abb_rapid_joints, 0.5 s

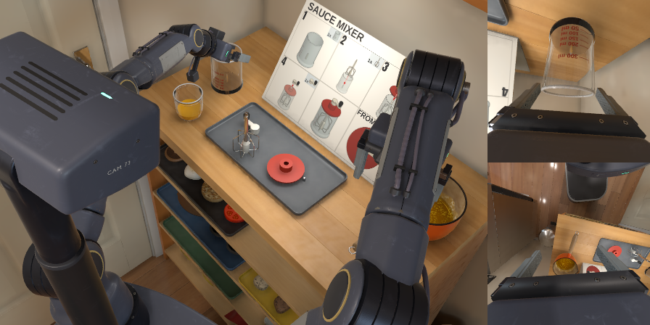R joints -8 8 9 72 -21 105 12, 405 -245 369, 0 0 -100, 0 100 0, 110. L joints 13 61 1 38 -3 29 -23, 823 353 112, 76 -4 -64, 5 100 0, 110. Torso joints 527. Base. Camera -186 -328 1065, 55 34 -76, 53 -85 0
T_ROB_R: MoveAbsJ [-8.1,8.0,8.8,72.4,-21.1,104.6,12.4], vmax, fine, tool0;
T_ROB_R: g_MoveTo 110.0;
T_ROB_L: MoveAbsJ [12.9,61.4,1.3,38.0,-3.1,28.8,-23.1], vmax, fine, tool0;
T_ROB_L: g_MoveTo 110.0;
Set_torso [526.7];
Set_base [0.0,0.0,0.0];

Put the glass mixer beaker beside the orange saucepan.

T_ROB_L: MoveAbsJ [13.3,61.7,1.6,39.2,-3.1,27.2,-23.4], vmax, fine, tool0;
Set_base [0.1,0.1,0.0];
